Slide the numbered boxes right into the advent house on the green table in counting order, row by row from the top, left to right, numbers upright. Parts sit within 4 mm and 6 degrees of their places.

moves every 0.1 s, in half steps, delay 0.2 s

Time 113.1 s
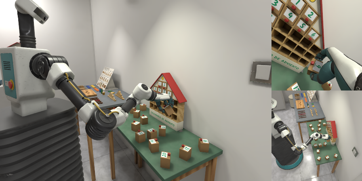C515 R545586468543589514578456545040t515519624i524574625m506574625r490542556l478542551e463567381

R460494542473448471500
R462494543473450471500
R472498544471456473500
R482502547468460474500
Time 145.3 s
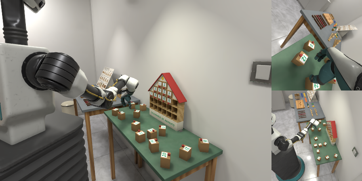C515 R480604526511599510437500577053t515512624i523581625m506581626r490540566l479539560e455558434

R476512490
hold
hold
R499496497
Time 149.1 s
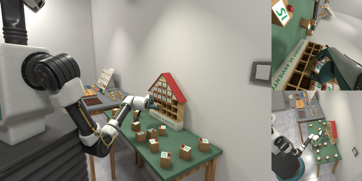C515 R536589485586532540460494591040t515518624i524573625m506573625r490542556l478541551e458594384

R563468444498510473500
R544476468499506482500
hold
hold
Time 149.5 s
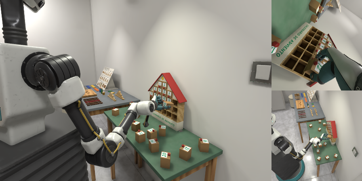C515 R548583473593515534466500594040t515518624i524573625m506573625r490542556l478541551e464594375

R496496500
hold
hold
R497494501496498498500
R497492501495498496500
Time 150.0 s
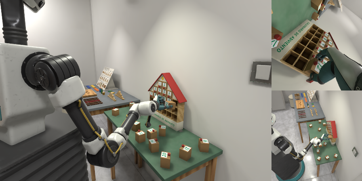C515 R550583472593513533466501594040t515518624i524573625m506573625r490542556l478541551e466594374

R500490504497498497500
R504492506
R506490511
R508490512
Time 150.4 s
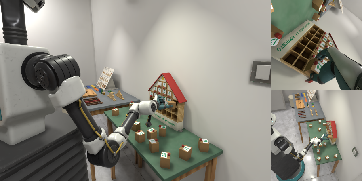C515 R550582473593513534465503594040t515518624i524573625m506573625r490542556l478541551e467593374

R508490512501498498500
R511494509502496496500
R519500506507488490500
R525506502509482484500
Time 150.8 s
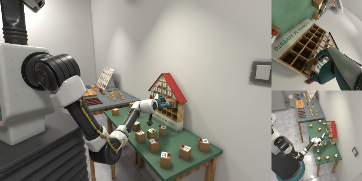C515 R552581475593512534465503594040t515518624i524573625m506573625r490542556l478541551e468592376

R530508502510480482500
R527506503506484485500
R515502500504490491500
R503498499
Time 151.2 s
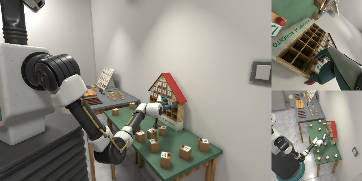C515 R556582476590503544456502590040t515518624i524573625m506573625r490542556l478541551e474591373

R496496498
hold
Rt500517497i499493499m500492498r500501500
Rt500508499i500497499m500496499
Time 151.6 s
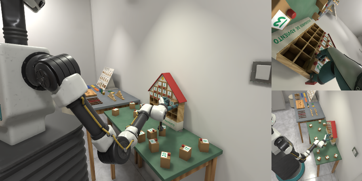C515 R559583477588498548452503588040t515518624i524573625m506573625r490542556l478541551e477589372

R500498500t500499500i500501500m500501500r500499500
Rt500497500i500502500m500502500r500499500
R498500499t500496500i500504500m500504500
R489500495t500495500i500506500m500507500r500499502l500499502
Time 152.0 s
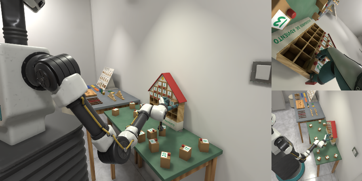C515 R559583477588498548452503588044t515516624i524575625m506574625r490542556l478541551e477589372

R476498490500502500500t500497500i500507500m500508500r500499506l501498505
R463496484500506500500t500499500i500506500m500505500r500499505
R455496479500510500500t500501500i500501500m500501500
R467490471501512498500m500499500r500500502l500500502
